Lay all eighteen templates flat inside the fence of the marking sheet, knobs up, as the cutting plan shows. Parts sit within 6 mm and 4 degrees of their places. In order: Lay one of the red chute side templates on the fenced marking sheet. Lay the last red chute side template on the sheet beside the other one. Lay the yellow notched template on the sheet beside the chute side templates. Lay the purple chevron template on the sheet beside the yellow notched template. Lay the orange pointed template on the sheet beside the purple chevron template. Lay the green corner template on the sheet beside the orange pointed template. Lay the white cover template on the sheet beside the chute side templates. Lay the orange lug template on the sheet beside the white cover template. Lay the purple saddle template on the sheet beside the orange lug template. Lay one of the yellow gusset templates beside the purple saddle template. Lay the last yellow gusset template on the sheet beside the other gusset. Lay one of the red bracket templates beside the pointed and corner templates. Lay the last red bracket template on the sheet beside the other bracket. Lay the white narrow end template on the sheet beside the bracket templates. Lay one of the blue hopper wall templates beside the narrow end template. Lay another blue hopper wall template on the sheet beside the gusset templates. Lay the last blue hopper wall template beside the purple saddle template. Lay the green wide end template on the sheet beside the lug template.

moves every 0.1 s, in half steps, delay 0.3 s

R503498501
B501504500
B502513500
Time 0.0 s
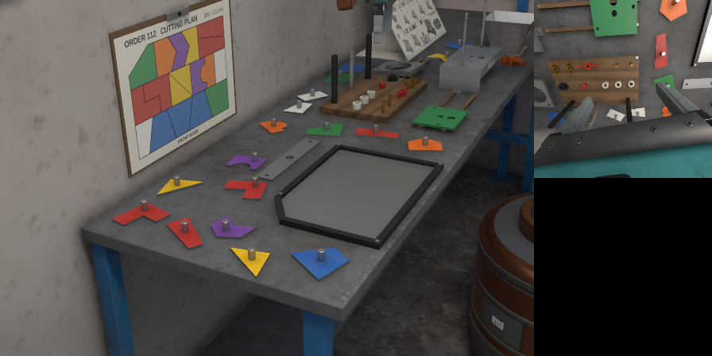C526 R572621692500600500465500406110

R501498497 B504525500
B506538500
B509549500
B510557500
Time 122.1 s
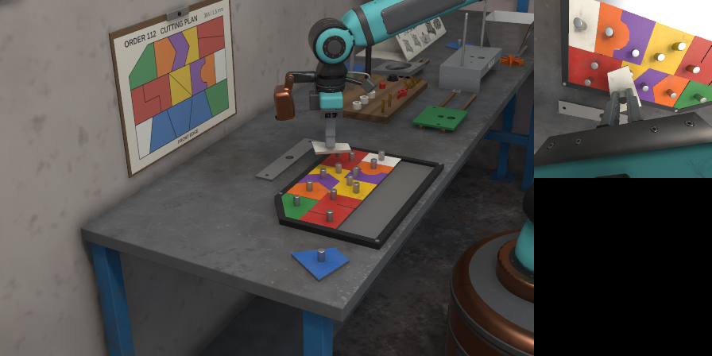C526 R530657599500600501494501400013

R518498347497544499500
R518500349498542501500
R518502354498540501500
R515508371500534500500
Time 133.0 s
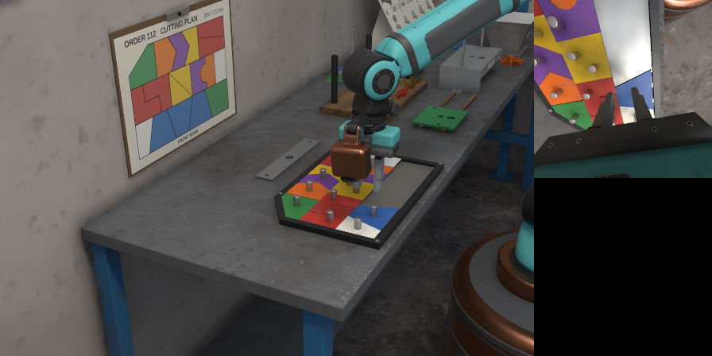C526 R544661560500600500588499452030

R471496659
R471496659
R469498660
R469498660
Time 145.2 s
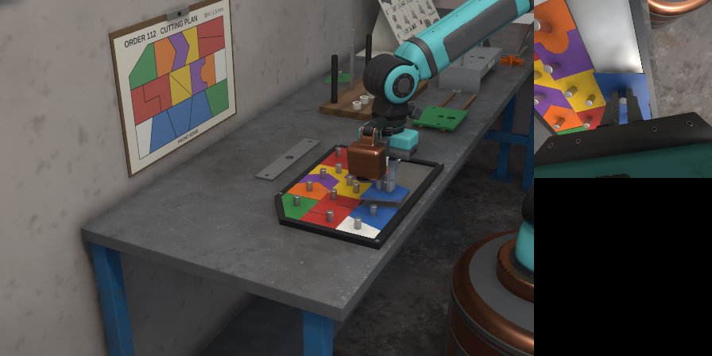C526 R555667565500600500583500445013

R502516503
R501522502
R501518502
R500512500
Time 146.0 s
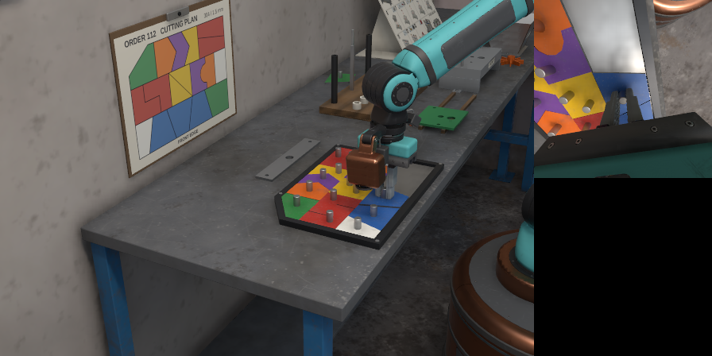C526 R555671565500600500583500445013

hold
hold
R501498502500500500517
hold
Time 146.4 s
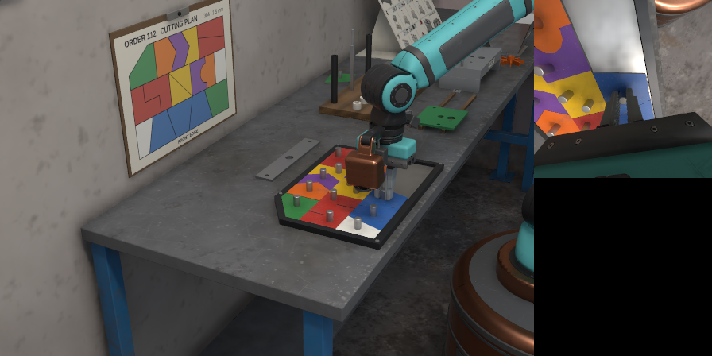C526 R555672565500600500583500445013

hold
hold
R503494501
R503480501
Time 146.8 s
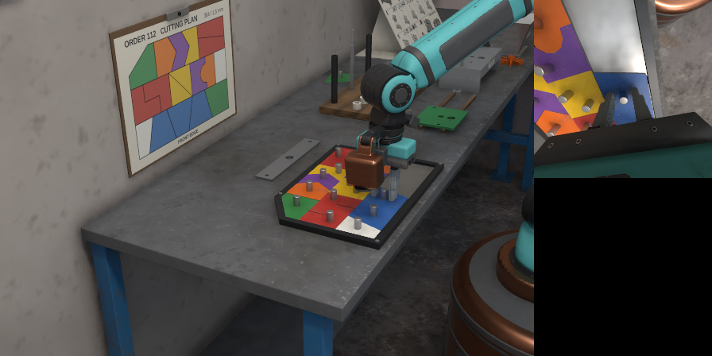C526 R554672565500600500583500445030

R503464505
R508450519
R517446542
R529446584
R542452624
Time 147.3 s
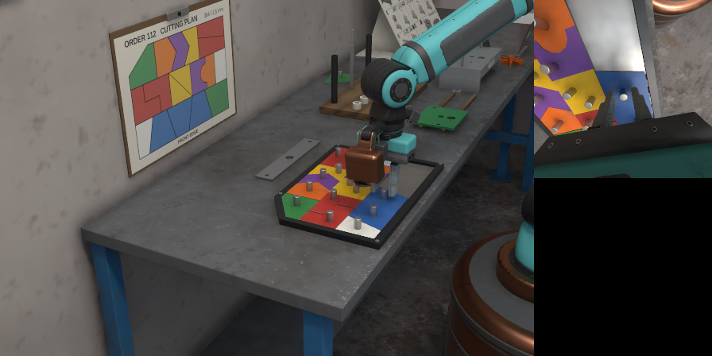C526 R555668565500600500583500445030

R552460653
R557468664
R557476664
R557480664
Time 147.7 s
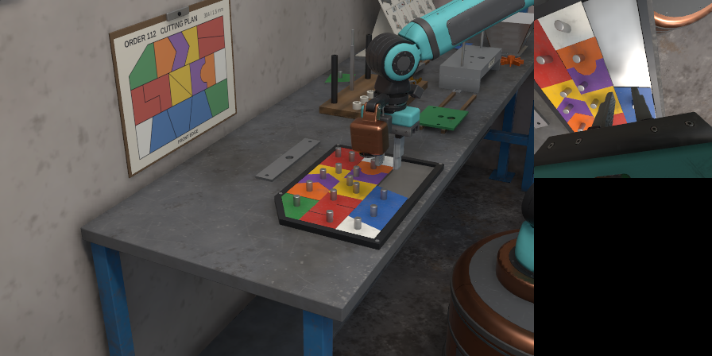C526 R559659581500600499583500445030

R555482661
R554482660
R552484653503502501500
R551484652
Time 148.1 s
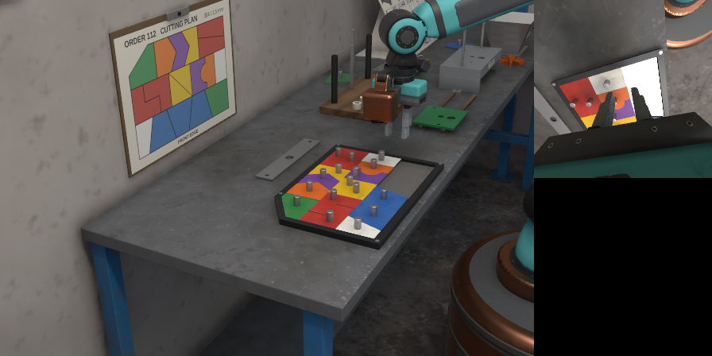C526 R570654614500600499583499445030

R552484649
R550484650
R550484650503500498500
R551484652
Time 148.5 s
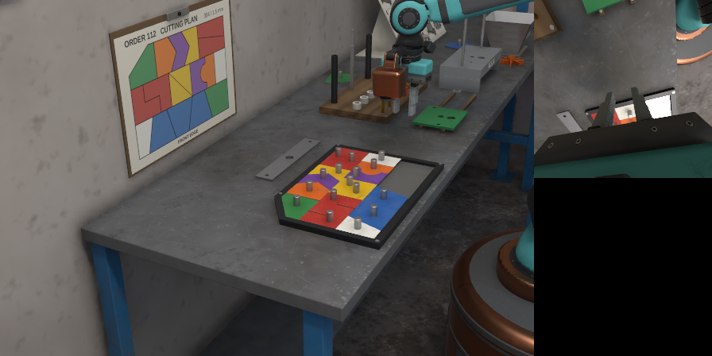C526 R578652637499600498583500444030

R552484653
R555484657
R557486660
R560488665
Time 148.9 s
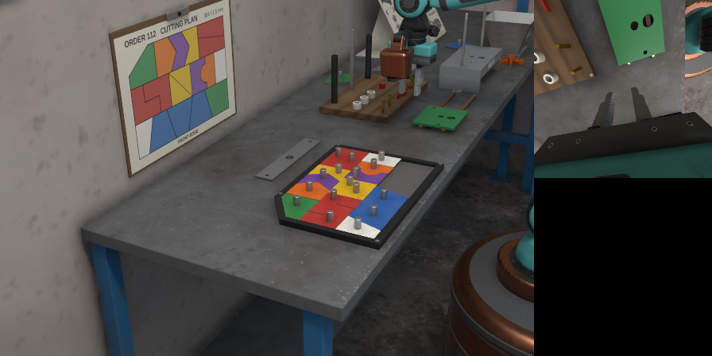C526 R586649664500600499583500444030

R562490668503502498500
R565494669
R568496669
R570500668
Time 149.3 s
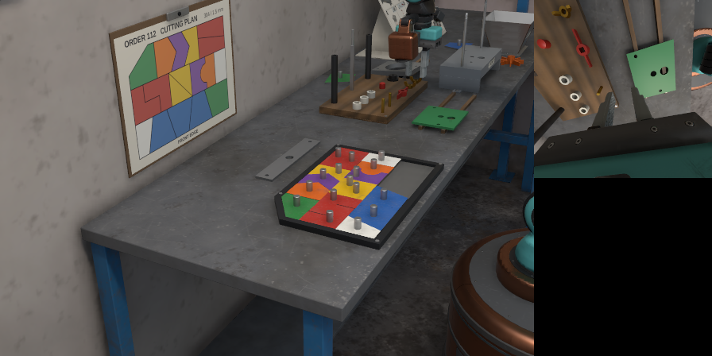C526 R595647692499600499583500444030

R571504667
R573508666
R576512664
R578514662
